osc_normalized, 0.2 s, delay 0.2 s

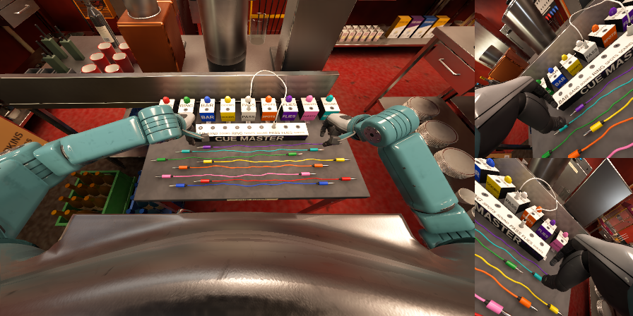R 411 -305 154, 0 -1 -100, 100 -2 0, 13, tips 15 27 124, 16 67 125, 7 44 74. L 414 152 157, 0 1 -100, -100 -5 0, 13, tips 15 -27 124, 15 -66 125, 6 -43 74. Base. Head 0 62. Camera 92 0 612, 47 0 -88, 0 -100 0

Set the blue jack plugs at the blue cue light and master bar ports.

[-0.157, -0.059, -0.149, -0.155, 0.001, 0.021, 0.72, 0.000, 0.000, 0.000, 0.000, 0.000, 0.000, 0.000, 0.000, 0.000, -0.178, 0.110, -0.158, 0.152, 0.004, -0.023, 0.75, 0.000, 0.000, 0.000, 0.000, 0.000, 0.000, 0.000, 0.000, 0.000, 0.000, 0.000, 0.000, 0.000, 0.000]
